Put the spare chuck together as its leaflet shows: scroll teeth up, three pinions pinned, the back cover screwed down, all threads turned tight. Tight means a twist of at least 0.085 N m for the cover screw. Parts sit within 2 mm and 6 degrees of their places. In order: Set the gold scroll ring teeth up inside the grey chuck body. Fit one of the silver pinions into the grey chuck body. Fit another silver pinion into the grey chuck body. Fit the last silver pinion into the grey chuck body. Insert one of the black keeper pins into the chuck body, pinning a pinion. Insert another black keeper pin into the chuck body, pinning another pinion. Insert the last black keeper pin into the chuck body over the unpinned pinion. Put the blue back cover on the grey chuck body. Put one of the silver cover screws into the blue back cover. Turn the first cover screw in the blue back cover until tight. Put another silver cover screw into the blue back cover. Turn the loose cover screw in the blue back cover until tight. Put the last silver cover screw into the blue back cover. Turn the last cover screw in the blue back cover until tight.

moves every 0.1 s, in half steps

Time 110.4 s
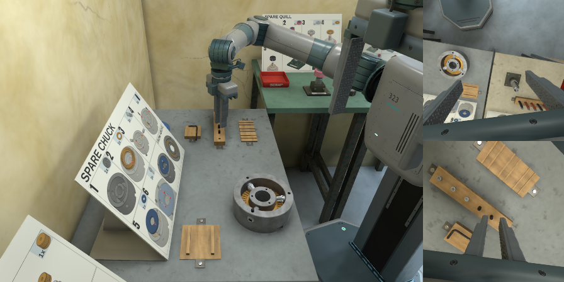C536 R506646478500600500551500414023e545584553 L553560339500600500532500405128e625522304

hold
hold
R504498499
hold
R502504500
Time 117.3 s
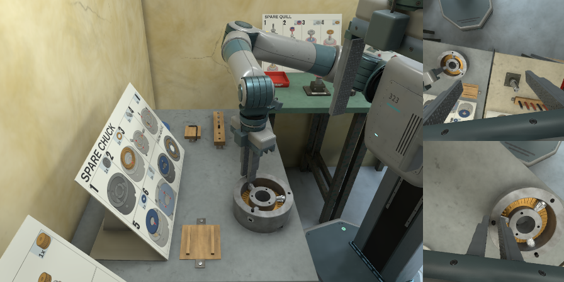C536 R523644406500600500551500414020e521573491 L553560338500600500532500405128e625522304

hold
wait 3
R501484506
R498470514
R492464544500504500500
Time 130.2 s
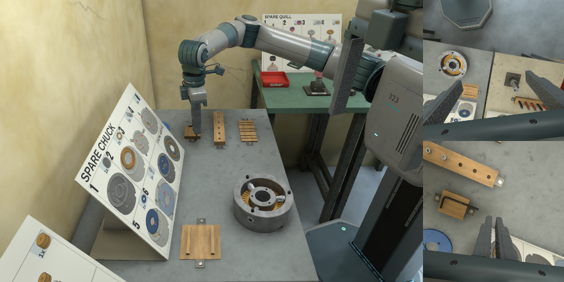C536 R483641461501600499522499402011e531578531 L553560338500600500532500405128e625522304

R386510603500542502489e498506498
R383508600500542502500e490508483
R382506596502540502500e481512466
R380506590502540502500e474510447
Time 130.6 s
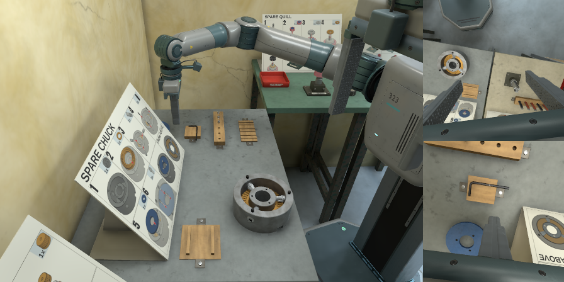C536 R464642477501600499499499400000e530580530 L553560338500600500532500405128e625522304

R383508584503538504500e466512432
R397510569503534504500
R417512554503528504500
R446522534
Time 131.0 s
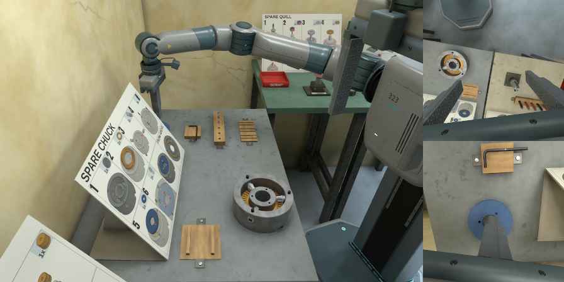C536 R446644489501600499479499402000e525582520 L553560338500600500532500405128e625522304

R470532516502510502500
R486528504
R496516501500502502500
hold
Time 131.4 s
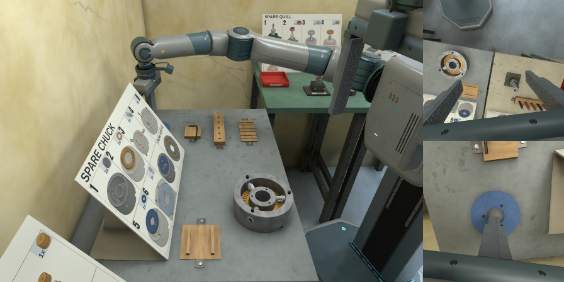C536 R442649491501600500475500403000e523584516 L553560338500600500532500405128e625522304

hold
hold
hold
hold
R505496495
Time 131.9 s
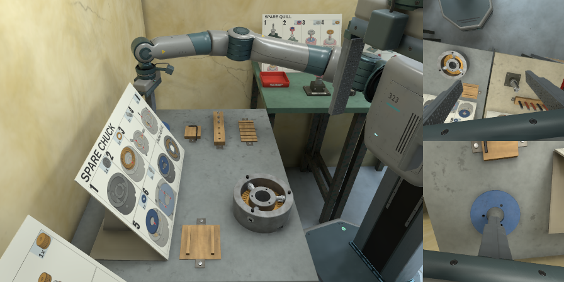C536 R442649491500600500475500403000e524584516 L553560338500600500532500405128e625522304

hold
hold
hold
hold
R504510497
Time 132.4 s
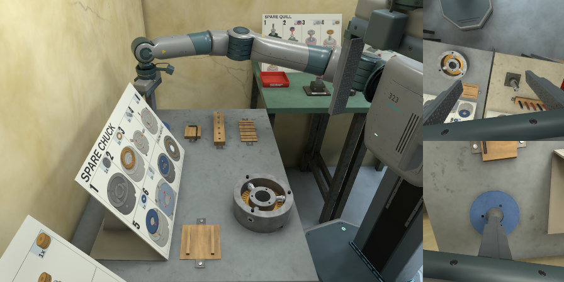C536 R442649491500600500475500403000e524584516 L553560338500600500532500405128e625522304

R503522495
R503540495
R501548496
R502548498
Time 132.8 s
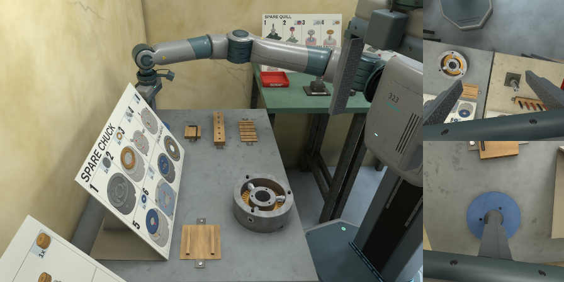C536 R442655490500600500475500403000e523587517 L553560338500600500532500405128e625522304

R502540498
R504526497
hold
R504502499
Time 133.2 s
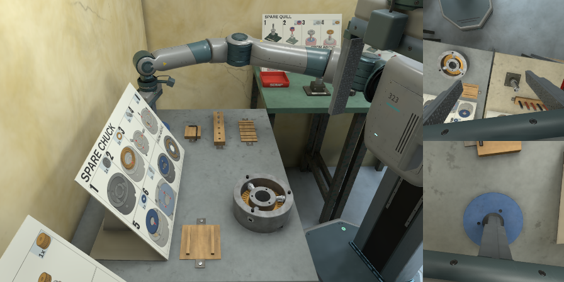C536 R442660490500600500475500403000e523590517 L553560338500600500532500405128e625522304

R502498500500500500528
R502496500
hold
hold
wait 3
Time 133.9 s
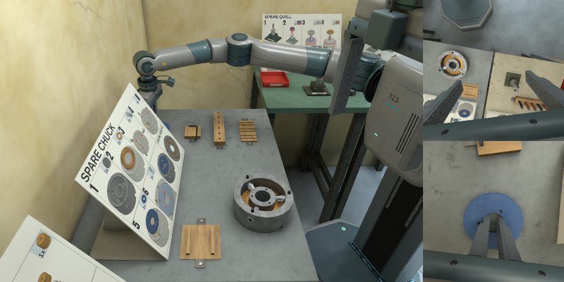C536 R442660490500600500475500403015e523590517 L553560338500600500532500405128e625522304

hold
R504492499
R504476499
R504454499
R506418499
R512394496500502502500
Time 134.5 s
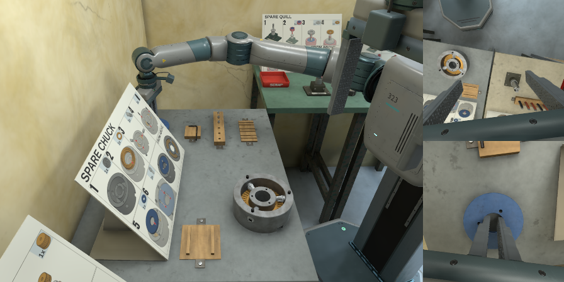C536 R442655490501600499475500403015e523587517 L552560339500600500532500405128e625522304

R531400491500504502500
R552422484500510502500
R585450474500516500500
R614466463500522500500
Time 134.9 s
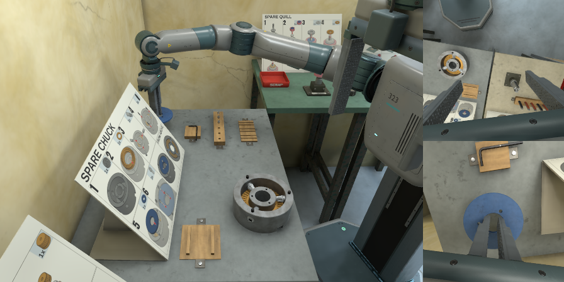C536 R448642488499600500470500404015e527581523 L553560338500600500532500405128e625522304

R634474446500526498500e544478579
R644476433500526500500
R643478415500526498500
R637478401500524498500
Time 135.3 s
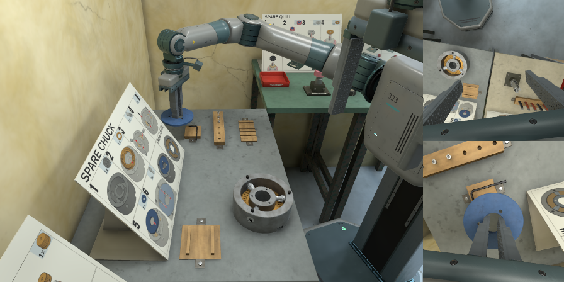C536 R469639479499600500457500410015e533577536 L553560339500600500532500405128e625522304

R627480387500520498500
R618484378500518498500e488478469
R608486367500514498500e479474451
R599486360498512498500e470472430
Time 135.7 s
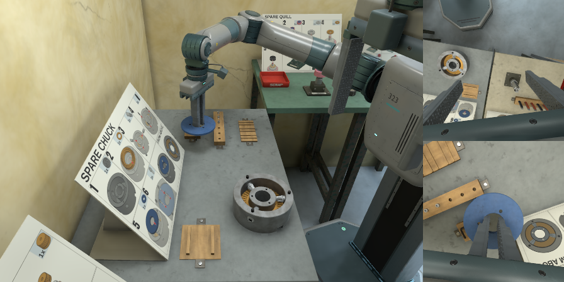C536 R488637461499600500448500415015e533574534 L553560338500600500532500405128e625522304

R592488353498510498500e466472416
R587490350498508498500
R583492349500508500500
R583494347500506500500
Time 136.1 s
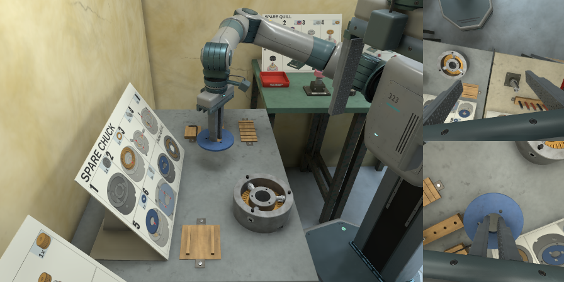C536 R502636438500600500443500418016e528570520 L553560338500600500532500405128e625522304

R583496349500506500500e469474371
R584496351
R586496352498506498500
R588496356498506498500
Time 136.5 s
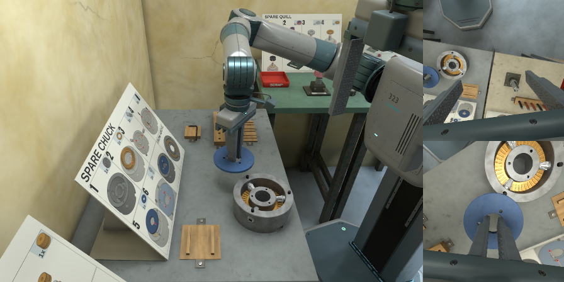C536 R515636414500600500441500419016e524566499 L553560338500600500532500405128e625522304

R588496366498508500500
R582498381500508500500e501484379
R568502409e504486404
R548506441e503496435
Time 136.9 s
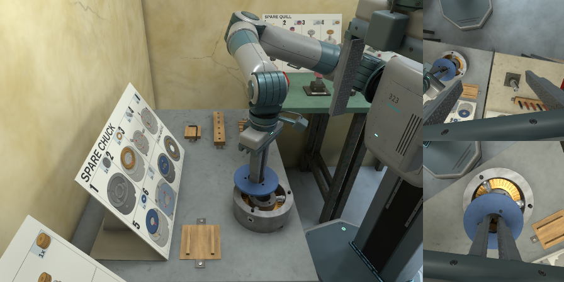C536 R529637394500600500437500422016e523563479 L553560338500600500532500405128e625522304

R528506470498502500500
hold
hold
hold
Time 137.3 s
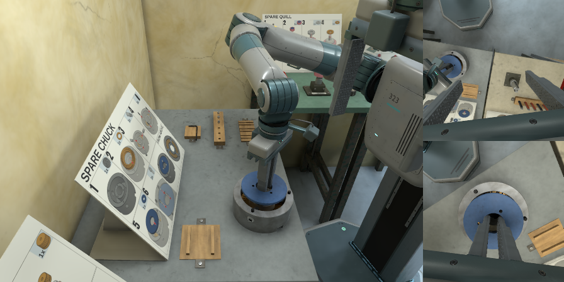C536 R532638390500600500437500423016e524563475 L553560338500600500532500405128e625522304

hold
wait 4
R502504502
R501514504
R501522504
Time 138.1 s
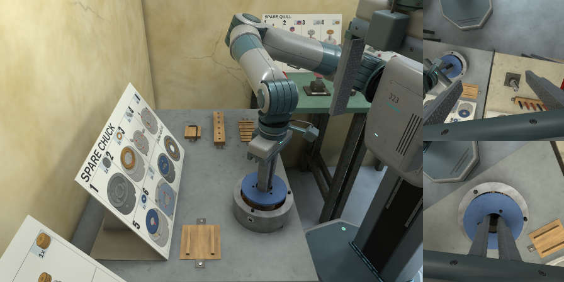C536 R532639390500600500437500423016e523564475 L553560338500600500532500405128e625522304

R501524504500498500500
R501520504
R502516502
R502508502
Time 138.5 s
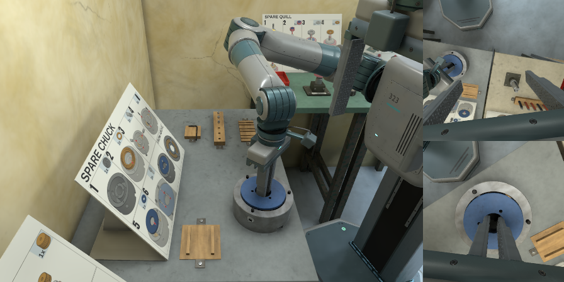C536 R532644391500600500437500422016e523566475 L553560338500600500532500405128e625522304

R502504502
hold
hold
hold
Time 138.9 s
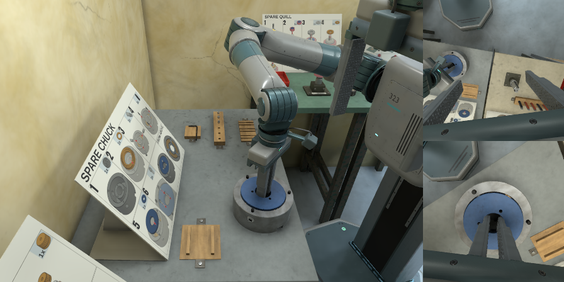C536 R532644391499600500437499422016e523566475 L553560338500600500532500405128e625522304

hold
R502494502
R504488501
R504486501
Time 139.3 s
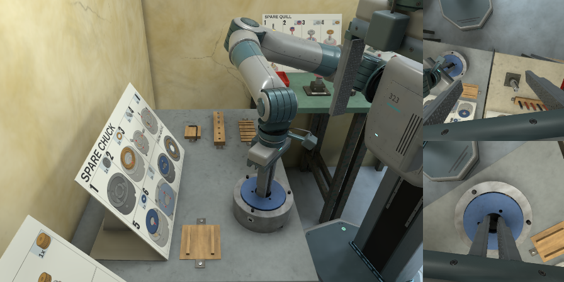C536 R532644391499600500437499422016e523567475 L553560338500600500532500405128e625522304

hold
R503492504
R503498504
R502502502
